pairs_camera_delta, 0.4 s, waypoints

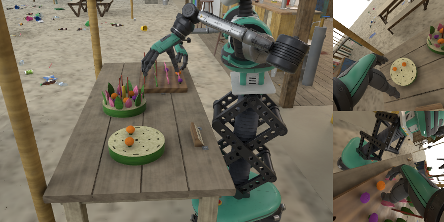R 79 -280 1771, -29 92 25, 56 38 -74, 48, tips 15 15 124, 24 78 126, 7 78 125, -9 40 66, -21 39 60. L -19 -147 1023, 0 89 45, 98 -8 16, 96, tips 15 12 123, 21 -106 124, 4 -106 125, -13 -107 122, -28 -104 102. Base. Camera 612, 0 -89 -45

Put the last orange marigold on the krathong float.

R: position x=-4 y=+17 z=+5 rotation rx=+0.5 ry=+0.4 rz=+0.2 grip=+1 thumb thumb_x=+0 thumb_y=+0 thumb_z=+0 index index_x=+0 index_y=+0 index_z=+0 ring ring_x=+0 ring_y=+0 ring_z=-1 little little_x=+0 little_y=+0 little_z=-1 | L: position x=+0 y=+0 z=+0 | base forward=+0 left=+0 turn_left=+0.0
